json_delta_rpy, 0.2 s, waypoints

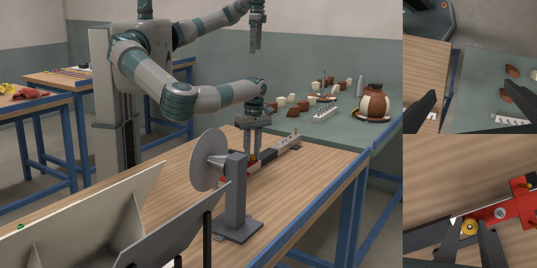R 562 -211 60, 0 0 -100, -74 -68 0, 29. L 447 377 370, 0 0 -100, 0 100 0, 128. Base. Camera 830 -1604 648, -30 89 -33, 95 31 -1

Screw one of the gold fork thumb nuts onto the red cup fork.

{"right": {"position": {"x": -0.6, "y": 0.6, "z": 0.3}, "rotation": {"roll": -0.1, "pitch": 0.0, "yaw": -28.5}, "grip": 0.00}, "left": {"position": {"x": -0.1, "y": -0.2, "z": 0.1}}, "base": {"forward": 0.0, "left": -0.1, "turn_left": 0.0}}
